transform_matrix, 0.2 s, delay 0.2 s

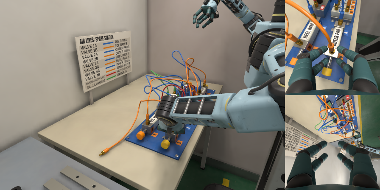R 398 -229 462, 32 56 -77, -87 50 0, 26, tips 19 -21 131, 19 21 131, -19 21 131, -19 -21 131. L 338 270 90, 19 -67 -72, -96 -27 -1, 21, tips 19 18 131, 19 -19 131, -19 -18 130, -19 18 131. Base. Camera 132 839 495, 47 -78 -40, -86 -51 -2
right matrix: -0.384 -0.867 0.317 0.398 -0.664 0.498 0.558 -0.229 -0.641 0.003 -0.767 0.462; gripper: 0.026; thumb: 0.019 -0.021 0.131; index: 0.019 0.021 0.131; middle: -0.019 0.021 0.131; ring: -0.019 -0.021 0.131
left matrix: 0.188 -0.964 0.189 0.338 -0.696 -0.266 -0.666 0.270 0.693 -0.006 -0.721 0.090; gripper: 0.021; thumb: 0.019 0.018 0.131; index: 0.019 -0.019 0.131; middle: -0.019 -0.018 0.130; ring: -0.019 0.018 0.131
base: 0.000 0.000 0.000

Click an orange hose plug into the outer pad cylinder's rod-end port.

right matrix: -0.385 -0.867 0.316 0.398 -0.664 0.498 0.557 -0.229 -0.641 0.005 -0.768 0.462; middle: -0.019 0.020 0.131; ring: -0.019 -0.021 0.130
left matrix: 0.206 -0.964 0.170 0.341 -0.735 -0.266 -0.623 0.267 0.646 0.003 -0.764 0.094; thumb: 0.019 0.019 0.131; ring: -0.019 0.017 0.131
